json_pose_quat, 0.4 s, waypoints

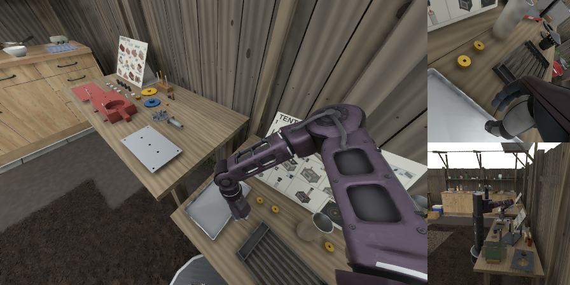R 331 -45 765, 13 20 -97, -54 -81 -24, 22, tips 13 22 105, 20 56 105, 5 57 105, -8 34 55, -18 33 51. Base. Head 8 46. Camera 131 9 1306, 69 9 -72, 13 -99 0
{"arm": {"position": [0.331, -0.045, 0.765], "rotation": [0.115, -0.950, 0.290, -0.032], "gripper": 0.022, "thumb": [0.013, 0.022, 0.105], "index": [0.020, 0.056, 0.105], "middle": [0.005, 0.057, 0.105], "ring": [-0.008, 0.034, 0.055], "little": [-0.018, 0.033, 0.051]}, "base": [0.000, 0.000, 0.000], "head": [0.132, 0.797]}

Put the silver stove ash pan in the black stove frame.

{"arm": {"position": [0.330, -0.044, 0.733], "rotation": [0.113, -0.949, 0.292, -0.033], "index": [0.020, 0.057, 0.106], "ring": [-0.009, 0.034, 0.056], "little": [-0.018, 0.034, 0.050]}, "base": [0.000, 0.000, 0.001]}
